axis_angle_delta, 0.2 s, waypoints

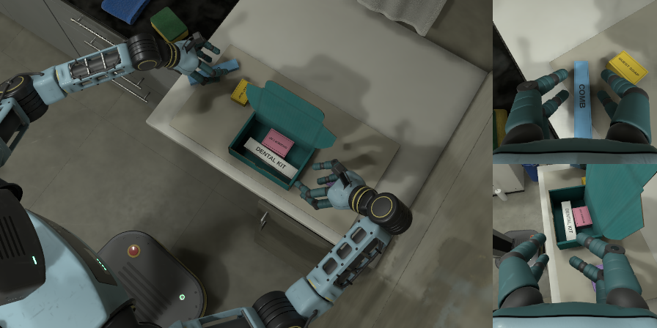R 584 -246 957, 5 74 -67, 100 -6 0, 42, tips 19 -48 131, 19 10 131, -19 -1 125, -19 -51 131. L 672 168 872, 66 -35 -67, -47 -89 0, 46, tips 18 45 131, 19 -17 131, -19 -17 131, -19 45 131. Base. Camera 251 -322 2045, 22 19 -96, 67 -75 0

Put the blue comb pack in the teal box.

right position: 0.0 0.0 0.0; gripper: 4.1; index: 0.0 0.0 0.0; middle: 0.0 0.0 0.0; ring: 0.0 0.0 0.0
left position: 0.1 0.0 -1.2; rotation: 0.65 -0.01 -0.76 0.4; gripper: 4.6; thumb: 0.0 0.0 0.0; index: 0.0 0.0 0.0; middle: 0.0 0.0 0.0; ring: 0.0 0.0 0.0
base: 0.0 0.0 0.0
